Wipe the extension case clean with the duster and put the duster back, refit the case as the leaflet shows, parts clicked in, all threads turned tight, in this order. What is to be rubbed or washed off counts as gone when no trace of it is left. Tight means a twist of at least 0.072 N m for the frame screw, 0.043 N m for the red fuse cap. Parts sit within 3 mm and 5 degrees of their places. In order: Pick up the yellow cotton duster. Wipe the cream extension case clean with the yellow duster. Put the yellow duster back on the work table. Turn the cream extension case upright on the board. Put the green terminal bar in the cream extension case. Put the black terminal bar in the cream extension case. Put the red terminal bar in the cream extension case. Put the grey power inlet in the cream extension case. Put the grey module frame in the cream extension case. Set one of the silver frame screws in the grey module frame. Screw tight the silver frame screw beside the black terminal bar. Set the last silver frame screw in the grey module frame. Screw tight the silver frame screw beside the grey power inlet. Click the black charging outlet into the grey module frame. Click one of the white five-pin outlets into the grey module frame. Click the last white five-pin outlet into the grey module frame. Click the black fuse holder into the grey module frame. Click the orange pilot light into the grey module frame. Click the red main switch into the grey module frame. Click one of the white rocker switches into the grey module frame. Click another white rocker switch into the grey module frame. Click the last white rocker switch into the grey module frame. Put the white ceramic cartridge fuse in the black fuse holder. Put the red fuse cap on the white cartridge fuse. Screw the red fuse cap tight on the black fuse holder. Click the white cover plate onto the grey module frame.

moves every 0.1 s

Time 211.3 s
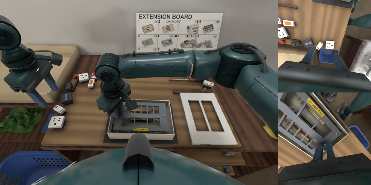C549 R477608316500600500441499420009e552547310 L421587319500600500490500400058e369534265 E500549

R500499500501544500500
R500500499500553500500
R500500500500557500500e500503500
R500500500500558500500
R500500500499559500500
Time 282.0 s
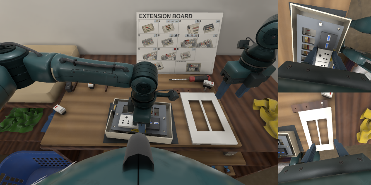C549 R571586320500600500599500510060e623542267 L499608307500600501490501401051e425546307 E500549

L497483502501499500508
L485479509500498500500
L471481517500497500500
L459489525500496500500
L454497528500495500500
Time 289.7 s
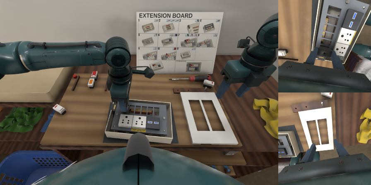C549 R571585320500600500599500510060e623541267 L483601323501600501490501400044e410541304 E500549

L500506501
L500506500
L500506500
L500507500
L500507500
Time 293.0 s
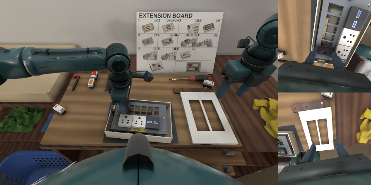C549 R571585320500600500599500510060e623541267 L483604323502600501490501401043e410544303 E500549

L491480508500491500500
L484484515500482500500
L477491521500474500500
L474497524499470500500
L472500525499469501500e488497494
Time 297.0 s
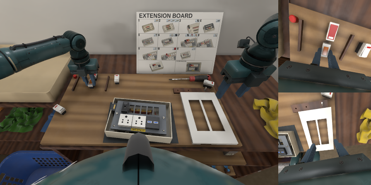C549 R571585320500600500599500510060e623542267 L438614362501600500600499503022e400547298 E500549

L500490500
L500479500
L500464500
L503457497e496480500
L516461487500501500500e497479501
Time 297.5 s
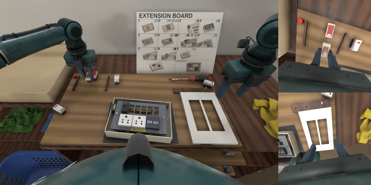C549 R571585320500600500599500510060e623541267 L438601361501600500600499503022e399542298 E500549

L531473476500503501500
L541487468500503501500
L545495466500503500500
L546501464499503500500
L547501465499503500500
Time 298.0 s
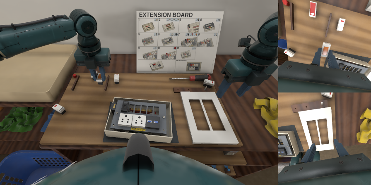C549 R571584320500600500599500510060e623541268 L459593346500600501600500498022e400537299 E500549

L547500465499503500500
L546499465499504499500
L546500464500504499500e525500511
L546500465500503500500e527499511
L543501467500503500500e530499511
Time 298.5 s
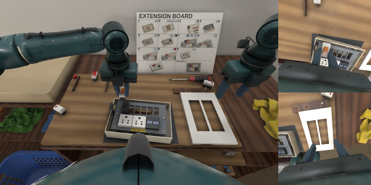C549 R571586321500600500599500510060e623542267 L483595328500600501600500492022e412540304 E500549

L537503472e528503509
L525507481500502500500e520503506
L513511491
L504510497
hold
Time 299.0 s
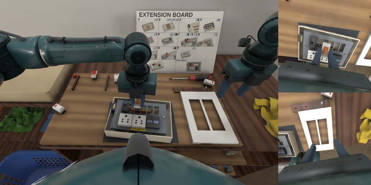C549 R571584320500600500599500510060e623541267 L495597319500600501599500489022e421540307 E500549

hold
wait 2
L499501500
L499503501500500499500
L499505501
L499506501500499499500
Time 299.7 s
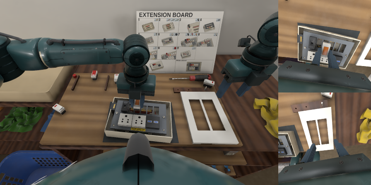C549 R571584320500600500599500511060e623541267 L494598320501600500599499489022e420541307 E500549

L500506501
L500506500
L500506500
L500506500
L500506500
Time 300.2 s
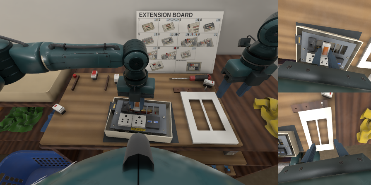C549 R571584320500600500599500511060e623541267 L494601320501600501600499490022e420542307 E500549

L500506500
L500506500
L500506500
L500506500
L500507500
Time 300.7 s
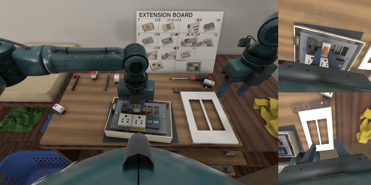C549 R571584320500600500599500510060e623541268 L494604320501600501600499490022e420544307 E500549

L500508500
L500507500
L500500500
hold
hold
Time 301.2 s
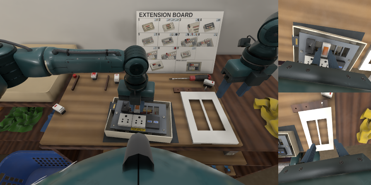C549 R571585320500600500599500510060e623541267 L494605320501600501600499490022e420544307 E500549

hold
hold
hold
Re500494499 L500502500e502497500
L500505500500501501500
L499507500
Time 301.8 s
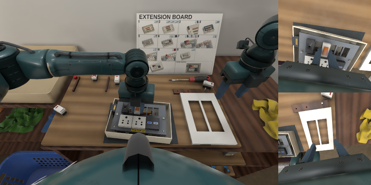C549 R571586321500600500599500511060e623542268 L494607320500600501599500490022e421546307 E500549

L499510500
L499511500500500500500
L499511500
L500510500
L499509500
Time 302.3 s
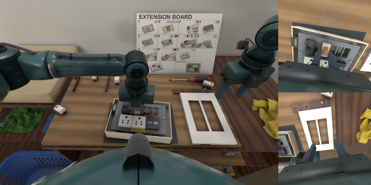C549 R571586321500600500599500510060e623542268 L494608320500600501599500489022e421546307 E500549

L499504500
L499498500
L499497500
hold
L500497500
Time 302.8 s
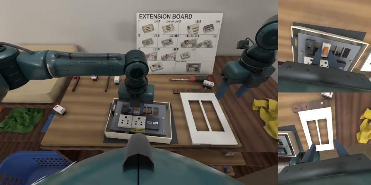C549 R571586320500600500599500510060e623542267 L494608320500600501599500490022e421546306 E500549

hold
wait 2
L500500500
L500501500500500500510
L500501500500500500507
hold
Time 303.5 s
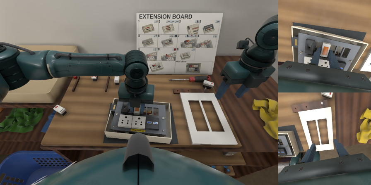C549 R571586320500600500599500510060e623542267 L494608320500600501599500489030e421546306 E500549

hold
L500499500
L500492500
L500482500
L500471500
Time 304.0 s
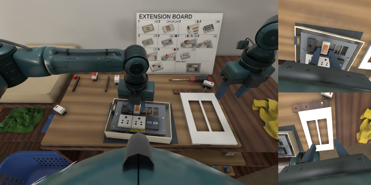C549 R571586320500600500599500510060e623542267 L494603320500600501599500489029e420544307 E500549

L500465500
L500469500
L500478500
L500489499
hold
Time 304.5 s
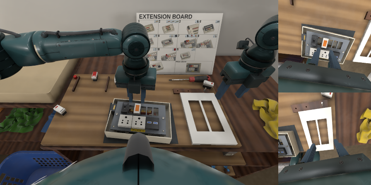C549 R571586320500600500599500510060e623542267 L494591320500600501599500489029e420538307 E500549

hold
hold
B500500495
B500500482
B500500464
B500500448
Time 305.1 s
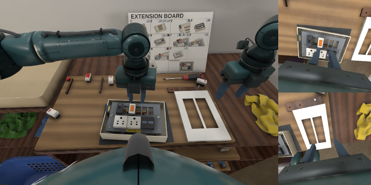C549 R571586320500600500599500510060e623542270 L494591320500600501599500489029e419538306 E500549

B500500439
L500500500 B500500439
B500500447
B500500462
B500500481
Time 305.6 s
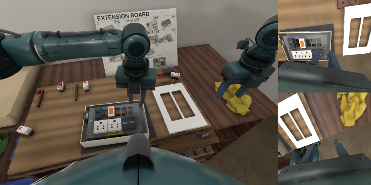C549 R571586320500600500599500510060e623542268 L494591320500600501599500489029e419538307 E500549

hold
hold
hold
hold
L492501503500503500530
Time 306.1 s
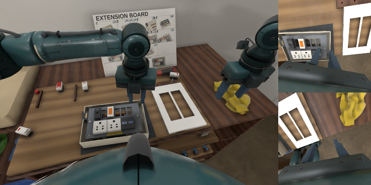C549 R571586320500600500599500510060e623542267 L494591320500600501599500489030e420538307 E500549

L483502507500506500500
L471503512500510500500
L462503516500514500500
L455504519500517500500
L452504521500518500500
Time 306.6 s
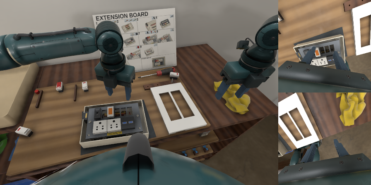C549 R571586320500600500599500510060e623542267 L476593327501600501594500467059e407539302 E500549

L451505521500518500500
L450504521500518500500e470497482
L450504521500518500500
L450504522500519500500
L450505521500519501500
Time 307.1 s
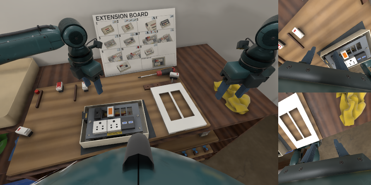C549 R571586320500600500599500510060e623542267 L449595338501600500578499438059e391539293 E500549

L450505521500519501500
L451504521500518500500
L451504521500518500500
L451505522500519500500e490496490
L450505522501519500500
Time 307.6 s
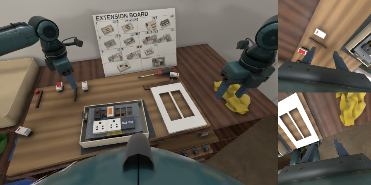C549 R571586320500600500599500510060e623542267 L423598349501600500554499416059e384539286 E500549

L450504522501518500500
L451505520500518501500
L458510518500516501500
L468515515501513500500
L481518509501508500500
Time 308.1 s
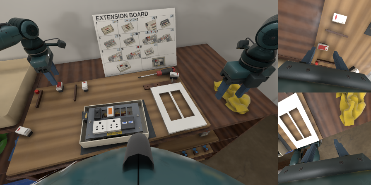C549 R571586320500600500599500510060e623542267 L402603358501600500529500404059e383541285 E500549

L492516503
L499510501
hold
hold
hold
hold
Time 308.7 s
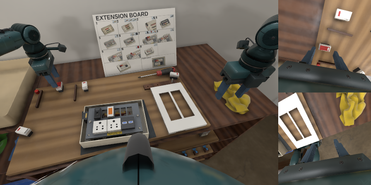C549 R571586320500600500599500510060e623542267 L401606358500600500528500404059e384543286 E500549

L500505500
L501511500
L501515500
L501515500
L500513500
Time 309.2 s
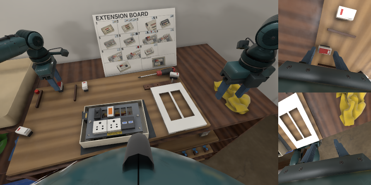C549 R571586320500600500599500510060e623542267 L401612358500600500528500404059e385545286 E500549

L500511500
hold
L500502500
hold
L500500500500500500460
L500500500500500500460
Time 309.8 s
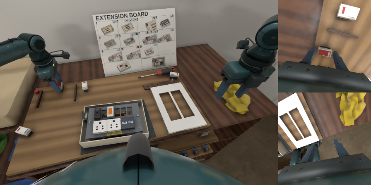C549 R571586320500600500599500510060e623542267 L401614358500600500528500404053e385546286 E500549

L500500500500500500460
L500500500500500500460
L500500500500500500490
L500500500500500500490
L500500500500500500490
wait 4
L500491500
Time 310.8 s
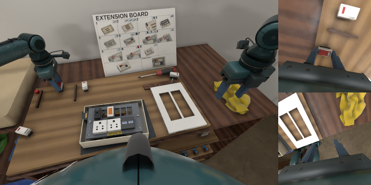C549 R571586320500600500599500510060e623542267 L401614358500600500528500404044e385546286 E500549

L500481500e498488501
L500468501
L502461499
L513462491499501500500
L525469482499502501500
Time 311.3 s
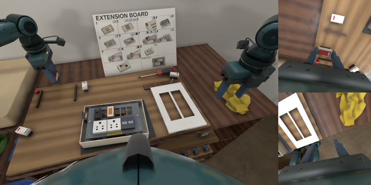C549 R571586320500600500599500510060e623542267 L405597356500600500527500404044e383539285 E500549

L536482475500502501500
L542493472500503500500
L544500469499503499500
L545501469499503499500
L545501469499503500500e503497504
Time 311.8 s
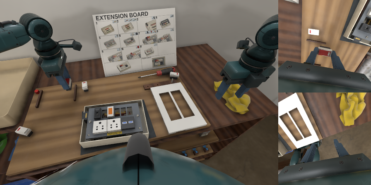C549 R571586320500600500599500510060e623542267 L427594341500600500522500403044e380538282 E500549

L546500469499503500500
L545500469
L545500470500502499500
L544500470500503500500
L544500470499503500500
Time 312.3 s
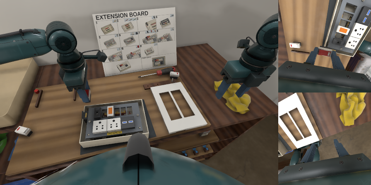C549 R571585320500600500599500510060e623541267 L450593326499600500518500402044e385537287 E500549

L540501473499503500500
L534503477
L522507485500502499500
L511511492
L503509498
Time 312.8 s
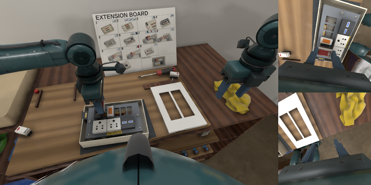C549 R571586320500600500599500511060e623541267 L463597317500600500514500401044e392540293 E500549

hold
hold
L500500500
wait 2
L500501500
L501503499501499500500
L501505499
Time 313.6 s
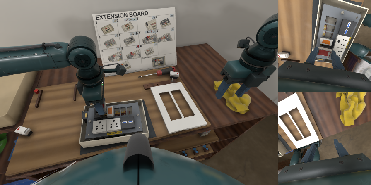C549 R571586320500600500599500510060e623541267 L463598317500600500515500401044e392540293 E500549

L501506500
L500507500
L500507500
L500506500
L500505500
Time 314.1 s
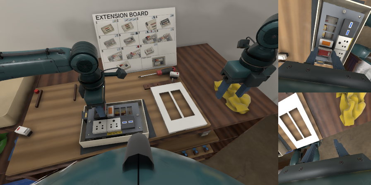C549 R571586320500600500599500510060e623541267 L463601317500600501515501401044e392542293 E500549

L500505500
L500506500
L500506500
L500506500
L500506500e500498500
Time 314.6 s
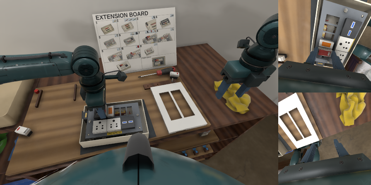C549 R571586320500600500599500510060e623542267 L463604317500600501515501401044e392544293 E500549

L500507500e500499500
L500508500
L500508500
L500499500
hold
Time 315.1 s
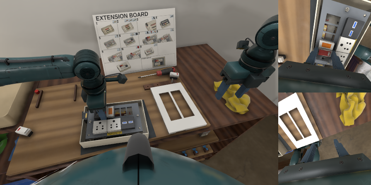C549 R571586320500600500599500510060e623542267 L463606317500600501515501401044e393544293 E500549

L500499500
hold
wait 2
L500502500501500500500
L500505500
L500507500
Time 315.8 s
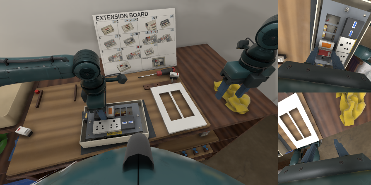C549 R571586320500600500599500510060e623542267 L463606317500600502515502401044e393544293 E500549

L500509500
L500511500
L500512500
L500510500
L500509500
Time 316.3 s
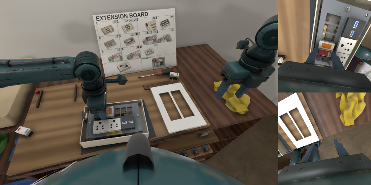C549 R571586321500600500599500510060e623542268 L463608318500600501515501401044e393545294 E500549

L500503500
L500498500
L500497500
hold
L500497500
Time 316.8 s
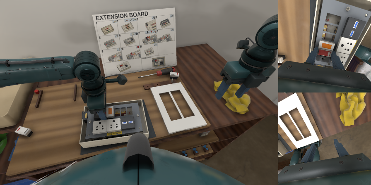C549 R571586320500600500599500510060e623542267 L463607317500600501515501401044e393545293 E500549

hold
hold
hold
L500500501
L500501501500500500510
L500501500500500501504
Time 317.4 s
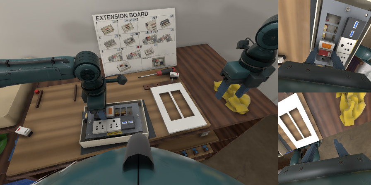C549 R571586320500600500599500510060e623542267 L463607318500600502515502401050e393545293 E500549

L500499500
L500492500500500500500
L500482500
L499472500
L500467500
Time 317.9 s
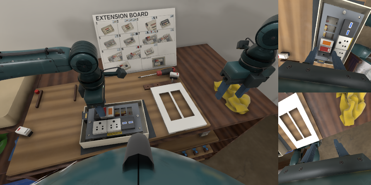C549 R571586320500600500599500510060e623542267 L463599318500600502515502401048e392542293 E500549

L500471500
L500479499
L500489500
hold
L500500500
hold
B500500501
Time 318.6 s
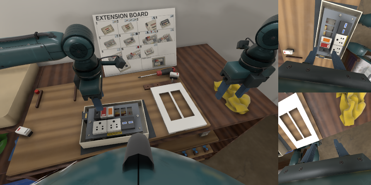C549 R571586320500600500599500510060e623542267 L463591317500600502515502401048e392538293 E500549

B500500510
B500500527
B500500546
B500500558
B500500561
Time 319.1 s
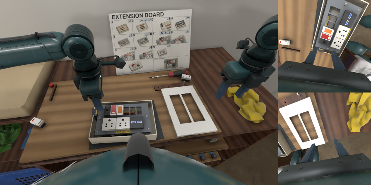C549 R571586320500600500599500511060e623542267 L463591317500600502515502401048e392538293 E500549

B500500557
B500500545
B500500527
hold
hold
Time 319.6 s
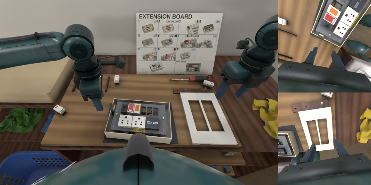C549 R571586320500600500599500510060e623542267 L463591317500600502515502401048e392538293 E500549

hold
hold
hold
R501502505500492500494 L492499500500495500512
R502504510500483500500 L483498501500490500500
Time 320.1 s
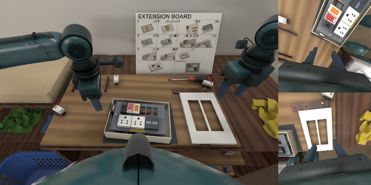C549 R571587322500600500598500518054e623542268 L461591317500600502520502402053e391538293 E500549

R502506514500476500500 L472497502500483500500
R503507515500473500500 L465496502500478500500
R503508516500471500500 L459495502499474500500
R503508517500470500500 L456495502499473500500
R503508517500470500500 L455495503499472500500
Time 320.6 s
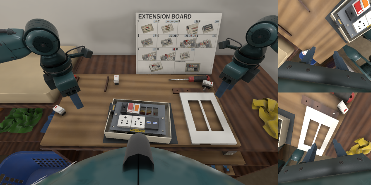C549 R573590330500600500578500563054e621544272 L441589318500600501558501419060e379537280 E500549

R503508516500470500500 L456495503500473500500
R503508516500470500500 L459495503500475500500
R503507517500470500500 L463496502500477500500
R503507517500471500500 L472497502499482500500
R503508517500471500500e494499509 L481498501499488500500
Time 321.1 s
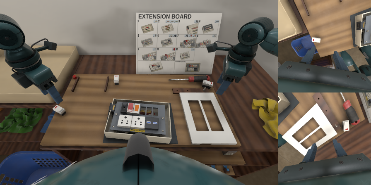C549 R574594339500600500535500594054e617546277 L423586319501600500585499448060e370537267 E500549

R503508517500470500500 L490499501e497497495
R503507517500470500500 Le499496498
R503507517500470500500 L500500500
R503508516500471500500
R503508516500471500500
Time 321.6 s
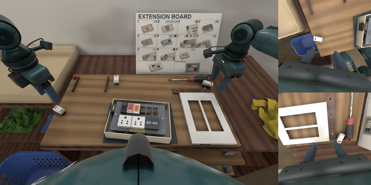C549 R576599347500600499482501598054e613546282 L421586319500600500587500450060e369536265 E500549

R503508517500470501500
R503507517501470501500
R503508516501470500500
R504508516500471500500
R503508517500471500500
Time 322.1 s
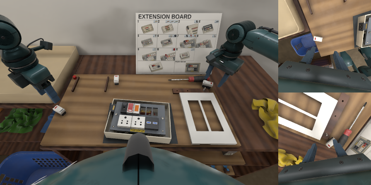C549 R578603356500600499435500576054e609547287 L421586319500600500587500450060e370536265 E500549

R503507517500470500500
R503507516500471500500
R502506513500476500500
R502505510501482500500
R501502506501490500500
